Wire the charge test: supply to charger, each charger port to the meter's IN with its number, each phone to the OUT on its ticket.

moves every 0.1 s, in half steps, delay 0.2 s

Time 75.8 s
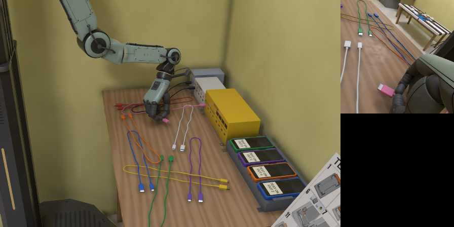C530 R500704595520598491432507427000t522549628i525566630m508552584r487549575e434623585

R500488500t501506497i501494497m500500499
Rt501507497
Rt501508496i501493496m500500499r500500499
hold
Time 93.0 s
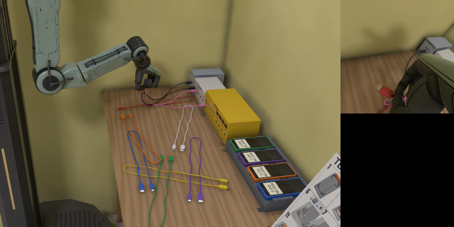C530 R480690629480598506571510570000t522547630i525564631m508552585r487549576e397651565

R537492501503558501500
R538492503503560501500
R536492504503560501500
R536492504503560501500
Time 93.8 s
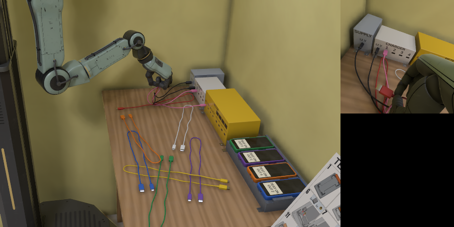C530 R496686631492597524599510492000t522547630i525564631m508552585r487549576e401651566

R536492504504560498500
R537490505504560498500
R537490505504560498500
R537490505504560498500
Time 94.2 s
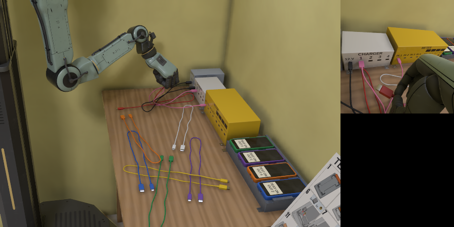C530 R504685631505596528585510448000t522547630i525564631m508552585r487549576e409651572

R538494507504560498500
R537500510501558497500
R538520516501556497500
R538540525501550497500
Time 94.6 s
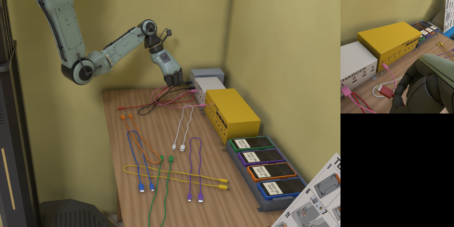C530 R514683633521595524548511413000t522547630i525564631m508552585r487549576e423648586

R529558530502532499500
R521568532500512500500
R520560526
R524546519
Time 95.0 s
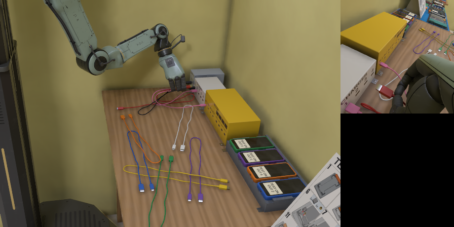C530 R522695639528595517524511404000t522547630i525564631m508552585r487549576e433643597

R524532512
R523518508
hold
R503500501
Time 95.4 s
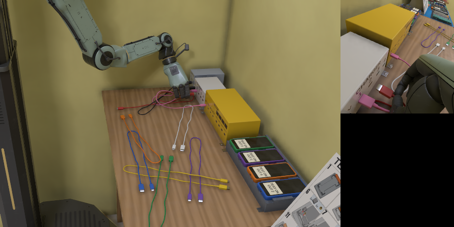C530 R526703642528595517525511404000t522547630i525564631m508552585r487549576e437641600

hold
hold
R502498499499500507500
R504494500499500514500
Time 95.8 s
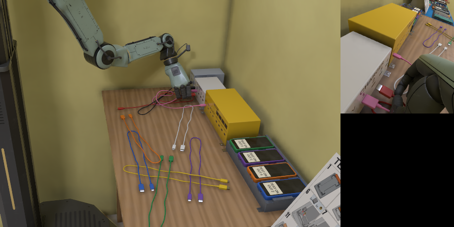C530 R527703642528594518525511404000t522547630i525564631m508552585r487549576e438640601

R504490500499500514500
R504492500498500513500
R502496499
R505498502
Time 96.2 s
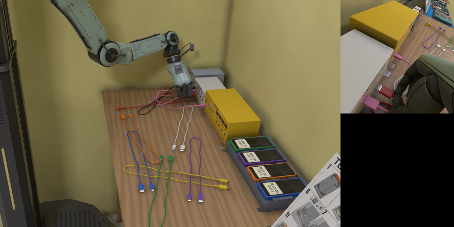C530 R528702642518597516524512404000t522547630i525564631m508552585r487549576e443638603

R505500502
R505500502
R507500501
R507500501
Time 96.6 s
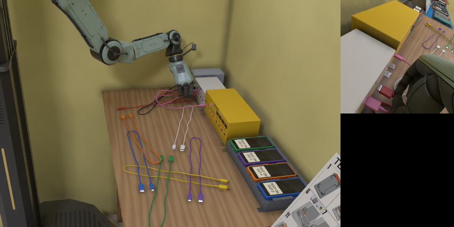C530 R528701642517597516524512404000t522547630i525564631m508552585r487549576e444637604

R505500502
Rt501506497i501494497
Rt501505497i501495497
hold
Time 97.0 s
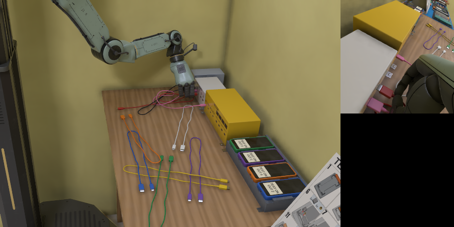C530 R529702643517597516524512404000t522547630i525563631m508552585r487549576e445636604

hold
R505496502498498505500
R509494504497498511500
R516494505
R520496503
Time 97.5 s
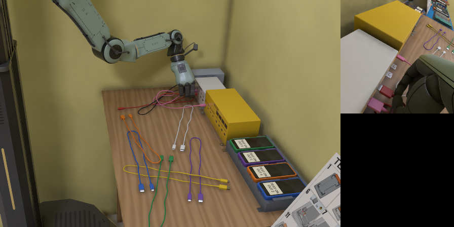C530 R530701643513598515524512404000t522547629i525563631m508552585r487549576e447635606

R523494506t501506497i501494497
R524494508r500500499
R519496506
R516496505t503507496i501493496m500500499r500500499
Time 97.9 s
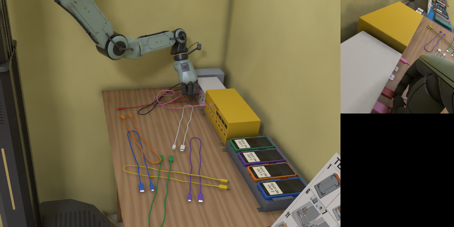C530 R532701643512598514524511404000t520547629i525564631m508552585r487549576e450632607

R506500503t504508496i502492496m500500498r500500499
R496502502
R496502500t503509495i502491495r500500499
hold
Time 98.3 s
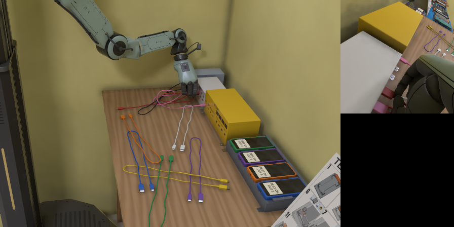C530 R532701643513598515524511404000t520547629i525564632m508552584r487549575e449633607

Rt502511494i501490493m500500499r500500499
hold
Rt503511494i502489493m500500499r500500499
Rt502507495i501494495m500500501r500500501
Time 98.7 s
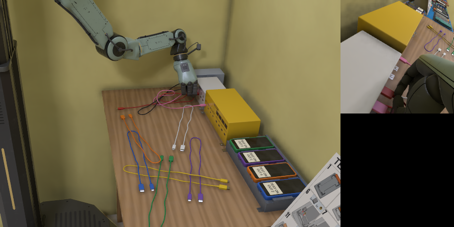C530 R532701643513598515524512404000t521547629i525563631m508552583r487549573e448633607

Rt502499498i500503498m500500503r500499504
Rt501493500i499509499r500499506
Rt501492500i499509500m500500503
Ri499507501m500500503
Rt500498500r500500501
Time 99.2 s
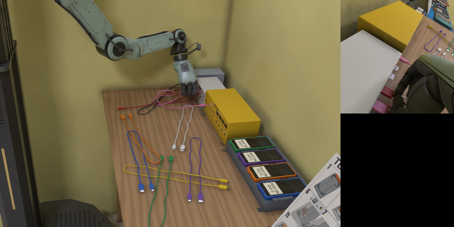C530 R531701643512598515524512404000t522544628i525569630m508552585r487548578e448633607

Rm500500503
Ri500499500
Ri500499500
R497496499
R494482497500500496500
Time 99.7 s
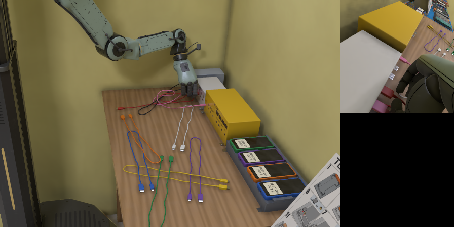C530 R531701643512598515524512404004t522540629i524573631m508552589r487548580e448633607

R487468493503498492500
R474462489503490489500
R462464484502480490500
R457476482501464493500
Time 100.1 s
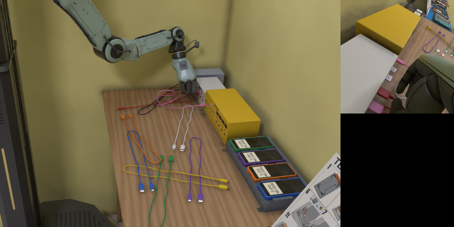C530 R530697643515598516525512404003t522540629i524573631m508552589r487548580e445636605

R455490483501448497500
R457500482498440501500
R459502483496440500500t500501500i500499500
R459504486497440499500
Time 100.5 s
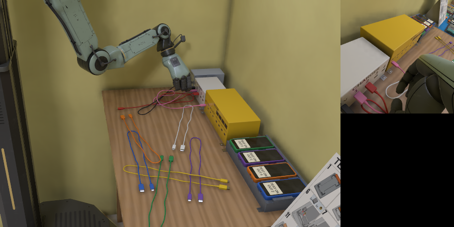C530 R521691639515596521550511414003t522540629i524573631m508552589r487548580e431645593

R459504487498440501500t501504498i501496498m500500498r500500498
R461504486498440501500t500501500i500499500m500501500r500500501
R460502485497440499500t500503499i500497499m500500499r500500499
R459502486497440499500t500499501i500501501m500500501r500500501
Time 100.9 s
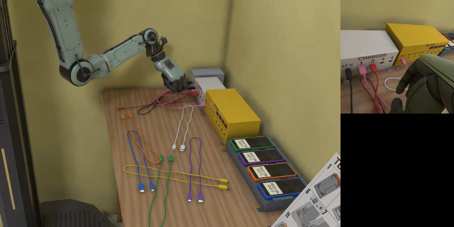C530 R511692636504597523583510446001t522541628i524571630m508552589r487548579e418650580

R459502487497440499500
R461502486496440497500t500499501
R461502486496440497500
R459504487497440499500
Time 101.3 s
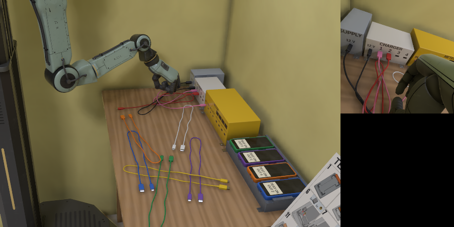C530 R502693633494598520599508489000t522542628i525571630m508552589r487548579e407651570

R459502487499438498500
R459502487499438498500
R460502489499440498500
R460502489499440498500
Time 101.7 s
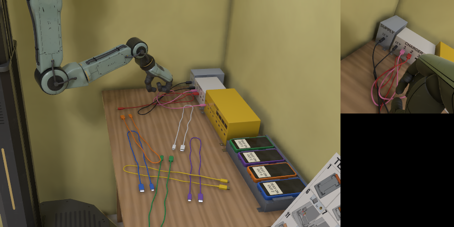C530 R493693630488598514593507535001t522542629i525571631m508552589r487548580e399651565

R459504487498440496500
R459504487499440498500
R459504487499438498500
R460506489499438498500
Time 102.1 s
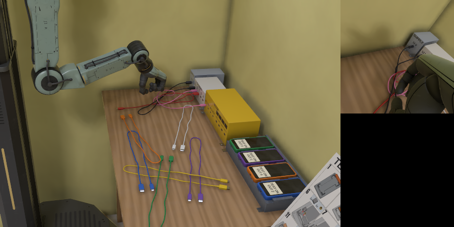C530 R484693627486599506568505573001t522542629i525571631m508552589r487548580e396651565

R459508490499440498500
R458508488499440498500
R459510487500440500500
R465512489500446500500
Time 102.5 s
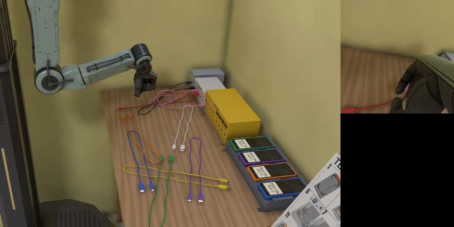C530 R474695625488599500528503596001t522542629i525571631m508552589r487548580e398651566

R468514490500452500500
R471518493500460500500
R477522494500468500500
R485524497500478500500
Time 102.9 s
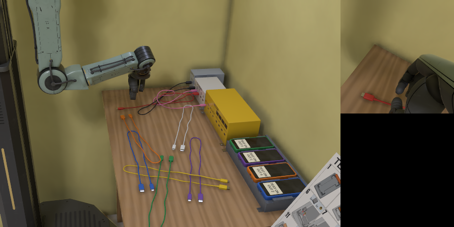C530 R466697622490599496486503599001t522542629i525571631m508552589r487548580e400651567

R492524497500488500500
R497516499
R499506498
hold
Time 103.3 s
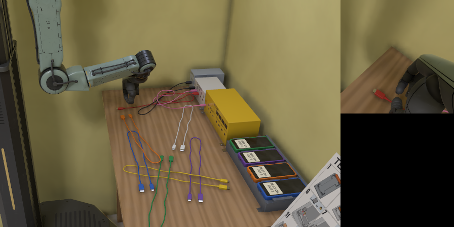C530 R462703621492600495468502595001t522542629i525571631m508552589r487548580e401651567

hold
R495510503500502500500
R490522503500504500500
R490528503500506500500
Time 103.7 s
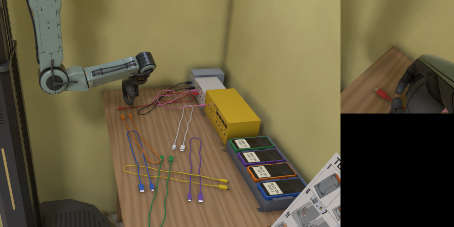C530 R462703621492600495468502595001t522542629i525571631m508552589r487548580e401651567

R492530502
R494524501
R498516501
R500508500
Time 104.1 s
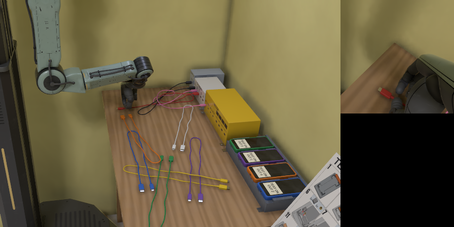C530 R460709622491599495471503596001t522542629i525571631m508552589r487548580e399651566

hold
hold
Rt500502500i500498500
Rt500505500i500495500
Rt500505500
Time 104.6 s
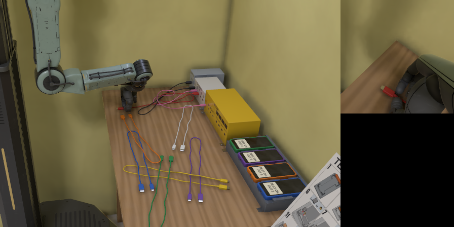C530 R460711622492600495471502596001t522542629i525571631m508552589r487548580e399651566

Rt500504500i500495500
R500498500t500504500i501495500
R500490500t500504500
R500480500t501503498i501496498m500500499r500500499
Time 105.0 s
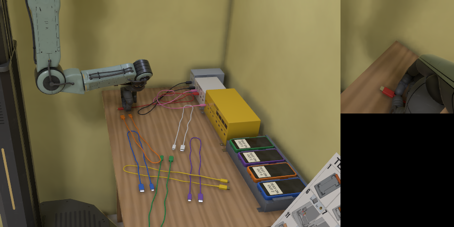C530 R460711622492600495471502596000t522547629i525566631m508552589r487548580e398651566

R500468500t501505497i501495497m500500497r500501497
R500460500t501506496i501494496m500500496r500500497
R500464500i501493496m500500496r500500497
R500476500t501507496m500500497r500500497
